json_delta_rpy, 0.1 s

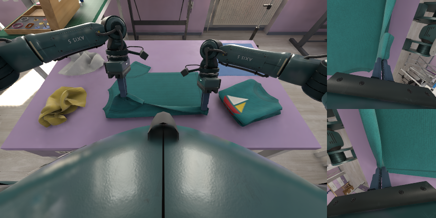R 398 -162 861, -54 0 -84, 84 0 -54, 5. L 421 148 917, -46 0 -89, -89 1 46, 5. Base. Head 0 57. Camera 99 0 1308, 54 0 -84, 0 -100 0

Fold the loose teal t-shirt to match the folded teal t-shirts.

{"right": {"position": {"x": 2.0, "y": 0.1, "z": -0.2}, "rotation": {"roll": 0.0, "pitch": 1.5, "yaw": 0.0}, "grip": 0.06}, "left": {"position": {"x": 8.1, "y": 0.5, "z": -4.4}, "rotation": {"roll": 0.0, "pitch": 1.3, "yaw": 0.0}, "grip": 0.06}}
